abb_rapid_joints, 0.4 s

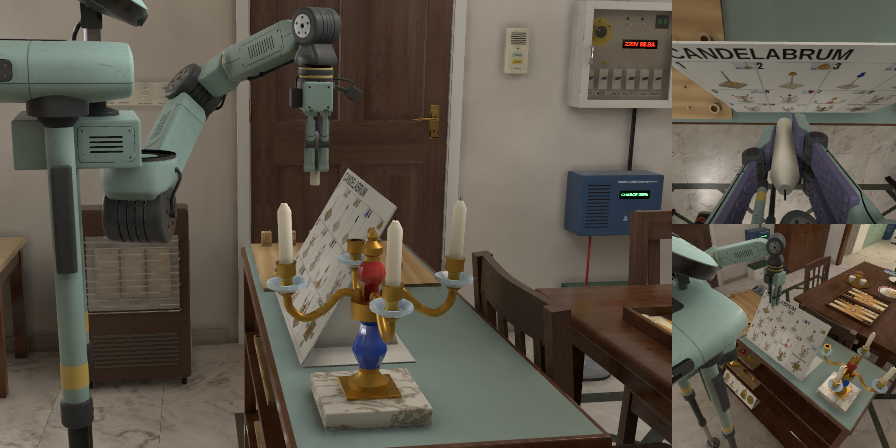R joints -70 120 52 112 46 108 -54, 548 -4 302, 0 0 -100, -11 -99 0, 17. Torso joints 617. Base. Camera 151 -1523 515, 27 94 -21, 96 -27 2
MoveAbsJ [-69.6,119.6,52.2,111.7,46.3,107.9,-53.7], vmax, fine, tool0;
g_MoveTo 16.7;
Set_torso [616.7];
Set_base [0.0,0.0,0.0];

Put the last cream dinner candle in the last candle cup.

MoveAbsJ [-49.5,121.0,53.7,108.7,46.7,107.3,-71.2], vmax, fine, tool0;
g_MoveTo 10.9;
Set_torso [615.8];
Set_base [0.1,-0.1,0.0];
